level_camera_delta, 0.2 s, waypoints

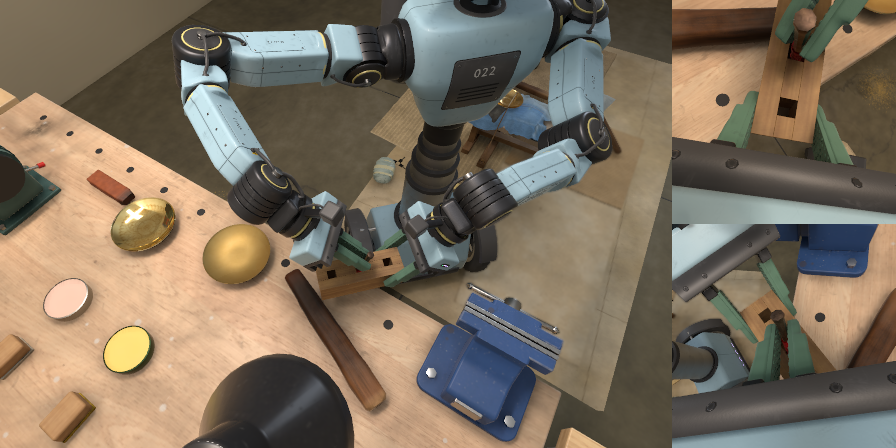R 20 582 298, 71 68 -18, -23 -2 -97, 10. L 65 633 309, -65 75 -14, -22 0 98, 50. Camera 714, -4 84 54, 100 4 0

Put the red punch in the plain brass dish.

R503491499500500500491 L500499500500500500490
